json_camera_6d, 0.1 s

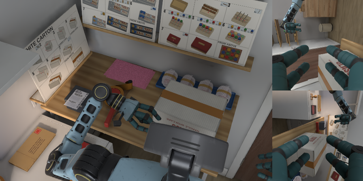R 410 246 901, -83 -4 55, -35 -74 -57, 29, tips 19 -23 131, 19 23 131, -19 23 131, -19 -23 131. L 62 123 1018, 84 54 0, -32 51 80, 29, tips 18 22 130, 19 -23 131, -19 -23 131, -19 23 132. Base. Camera 1993, -1 -68 -74
{"right": {"position": [0.410, 0.246, 0.901], "rotation": [-0.430, 0.669, -0.606, -0.346, -0.742, -0.574], "gripper": 0.029, "thumb": [0.019, -0.023, 0.131], "index": [0.019, 0.023, 0.131], "middle": [-0.019, 0.023, 0.131], "ring": [-0.019, -0.023, 0.131]}, "left": {"position": [0.062, 0.123, 1.018], "rotation": [-0.428, 0.671, -0.605, -0.322, 0.512, 0.796], "gripper": 0.029, "thumb": [0.018, 0.022, 0.130], "index": [0.019, -0.023, 0.131], "middle": [-0.019, -0.023, 0.131], "ring": [-0.019, 0.023, 0.132]}, "base": [0.000, 0.000, 0.000]}

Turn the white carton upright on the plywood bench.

{"right": {"position": [0.410, 0.247, 0.900], "rotation": [-0.430, 0.670, -0.606, -0.346, -0.742, -0.574], "gripper": 0.030, "thumb": [0.019, -0.023, 0.131], "index": [0.019, 0.023, 0.131], "middle": [-0.019, 0.023, 0.132], "ring": [-0.019, -0.023, 0.132]}, "left": {"position": [0.062, 0.124, 1.016], "rotation": [-0.428, 0.671, -0.606, -0.322, 0.514, 0.795], "gripper": 0.029, "thumb": [0.018, 0.023, 0.130], "index": [0.019, -0.023, 0.131], "middle": [-0.019, -0.022, 0.131], "ring": [-0.019, 0.023, 0.132]}, "base": [0.020, 0.009, 0.002]}
